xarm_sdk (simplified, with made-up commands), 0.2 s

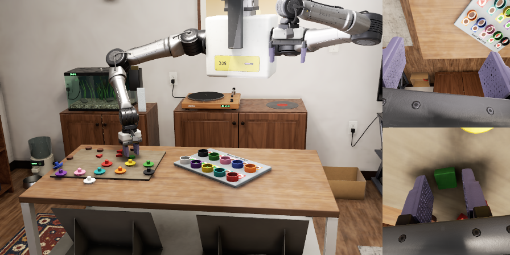R 344 -435 39, 0 1 -100, 81 -58 -1, 39. L 448 280 502, 0 0 -100, 0 -100 0, 94. Base. Camera 1875 496 705, -88 -36 -30, -37 93 -3
right.set_servo_cartesian([343.7, -435.4, 39.4, -179.7, -0.3, 54.6])
right.set_gripper_position(351)
left.set_servo_cartesian([448.2, 280.2, 502.2, 180.0, 0.0, 0.1])
left.set_gripper_position(850)
base.move(0.0, 0.0, 0.0)

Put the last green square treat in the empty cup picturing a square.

right.set_servo_cartesian([343.5, -434.7, 29.5, -179.8, -0.3, 54.5])
left.set_servo_cartesian([448.2, 280.3, 502.3, 180.0, 0.0, 0.1])
